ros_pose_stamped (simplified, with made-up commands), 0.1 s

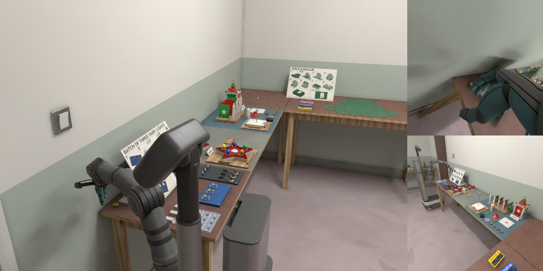R 478 -262 908, 0 0 -100, 50 -87 0, 37, tips 13 15 104, 20 64 105, 6 64 105. Base. Camera -287 709 1640, 31 -88 -37, -94 -33 -1
pose: {position: {x: 0.4783, y: -0.2618, z: 0.9083}, orientation: {x: -0.966, y: -0.258, z: -0.002, w: 0.000}}
gripper: {position: 0.0371}
thumb: {thumb_x: 0.0129, thumb_y: 0.0146, thumb_z: 0.1042}
index: {index_x: 0.0201, index_y: 0.0643, index_z: 0.1054}
middle: {middle_x: 0.0056, middle_y: 0.0644, middle_z: 0.1052}
base: {forward: 0.0000, left: 0.0000, turn_left: 0.000}

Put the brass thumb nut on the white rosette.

pose: {position: {x: 0.4892, y: -0.3000, z: 0.8902}, orientation: {x: -0.967, y: -0.254, z: -0.002, w: 0.000}}
gripper: {position: 0.0368}
thumb: {thumb_x: 0.0127, thumb_y: 0.0144, thumb_z: 0.1041}
index: {index_x: 0.0196, index_y: 0.0643, index_z: 0.1051}
middle: {middle_x: 0.0054, middle_y: 0.0643, middle_z: 0.1047}
